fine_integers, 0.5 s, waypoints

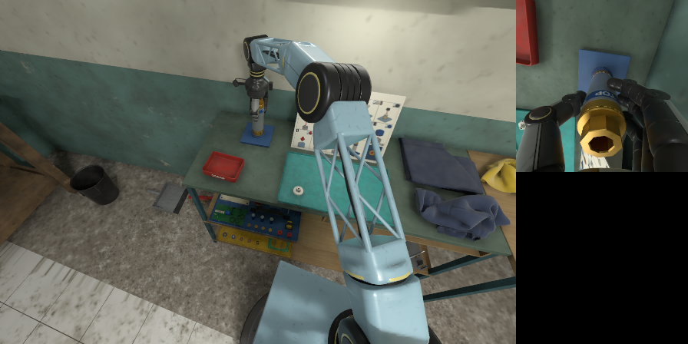R 766 541 151, 0 0 -100, 97 23 0, 51, tips 0 -38 176, 30 16 174, 0 36 178, -30 23 177. Camera 8 232 792, 55 22 -81, 37 -93 0
76619,54123,15102,19536,24569,-27,5073,0,-3794,17554,3034,1603,17432,0,3609,17762,-3035,2296,17659

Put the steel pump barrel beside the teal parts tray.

76479,53894,15278,6771,30699,-64,3601,0,-1453,16822,3034,703,17028,0,2374,17477,-3034,1164,17280
